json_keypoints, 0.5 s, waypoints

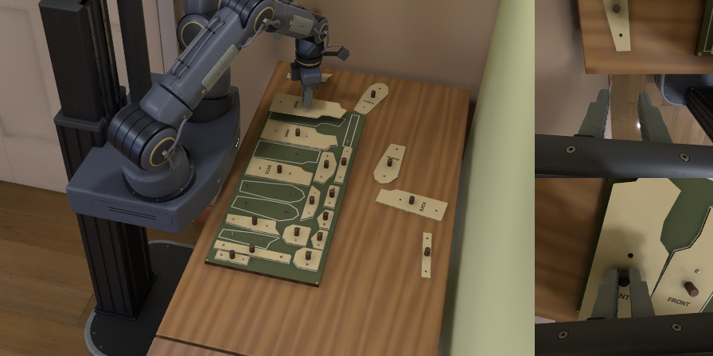R 300 287 59, 0 0 -100, 40 -92 0, 11. L 181 459 146, 0 0 -100, -9 -100 0, 30. Base. Camera 612 -1298 1294, -19 71 -68, 97 26 0
{"right": {"points": [300.0, 287.0, 179.3, 293.9, 301.4, 59.4, 306.1, 273.0, 59.3]}, "left": {"points": [180.6, 459.0, 265.9, 178.4, 433.9, 146.0, 182.7, 483.4, 145.8]}, "base": [0.0, 0.0, 0.000]}

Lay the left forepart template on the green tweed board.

{"right": {"points": [300.0, 286.9, 161.3, 296.0, 296.4, 41.4, 303.9, 278.0, 41.3]}, "left": {"points": [181.2, 459.5, 266.0, 179.0, 434.4, 146.0, 183.3, 484.0, 145.9]}, "base": [-0.1, -0.3, 0.000]}
